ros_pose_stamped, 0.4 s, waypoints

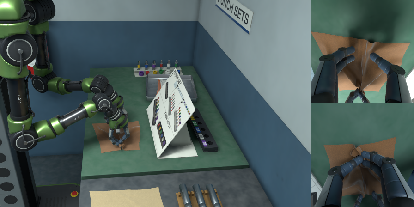R 427 -114 852, 0 0 -100, -100 -2 0, 0, tips 0 -7 143, 12 6 144, -12 6 144. L 420 54 852, 2 0 -100, 100 3 2, 35, tips 0 27 145, 12 -25 147, -12 -25 146. Base. Camera 380 -1304 1798, 15 84 -52, 99 -15 4
right_pose: {position: {x: 0.4268, y: -0.1145, z: 0.8517}, orientation: {x: 0.713, y: -0.702, z: -0.001, w: 0.002}}
right_gripper: {position: 0.0000}
right_thumb: {thumb_x: 0.0000, thumb_y: -0.0072, thumb_z: 0.1425}
right_index: {index_x: 0.0115, index_y: 0.0060, index_z: 0.1443}
right_middle: {middle_x: -0.0115, middle_y: 0.0058, middle_z: 0.1443}
left_pose: {position: {x: 0.4203, y: 0.0538, z: 0.8516}, orientation: {x: 0.697, y: 0.717, z: 0.006, w: 0.005}}
left_gripper: {position: 0.0348}
left_thumb: {thumb_x: 0.0000, thumb_y: 0.0267, thumb_z: 0.1451}
left_index: {index_x: 0.0115, index_y: -0.0252, index_z: 0.1465}
left_middle: {middle_x: -0.0115, middle_y: -0.0252, middle_z: 0.1464}
base: {forward: 0.0000, left: 0.0000, turn_left: 0.000}

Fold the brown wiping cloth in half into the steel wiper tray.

right_pose: {position: {x: 0.4268, y: -0.1145, z: 0.8517}, orientation: {x: 0.710, y: -0.705, z: 0.000, w: 0.002}}
right_thumb: {thumb_x: 0.0000, thumb_y: 0.0087, thumb_z: 0.1342}
right_index: {index_x: 0.0115, index_y: -0.0069, index_z: 0.1383}
right_middle: {middle_x: -0.0115, middle_y: -0.0055, middle_z: 0.1391}
left_pose: {position: {x: 0.4240, y: 0.0548, z: 0.8522}, orientation: {x: 0.697, y: 0.717, z: 0.002, w: 0.002}}
left_gripper: {position: 0.0328}
left_thumb: {thumb_x: 0.0000, thumb_y: 0.0257, thumb_z: 0.1448}
left_index: {index_x: 0.0115, index_y: -0.0247, index_z: 0.1463}
left_middle: {middle_x: -0.0115, middle_y: -0.0247, middle_z: 0.1461}
base: {forward: 0.0002, left: -0.0001, turn_left: 0.000}
